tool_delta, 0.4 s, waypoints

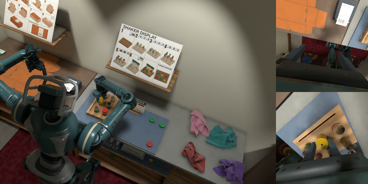R -101 1463 1111, 0 100 1, 70 0 71, 41. L -527 1264 1138, 0 100 0, 92 0 -39, 110. Base. Camera 1566, 9 77 63, 99 -12 0

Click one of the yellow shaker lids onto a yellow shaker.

R499500494500499500488 L501500500500500500500 B500500500
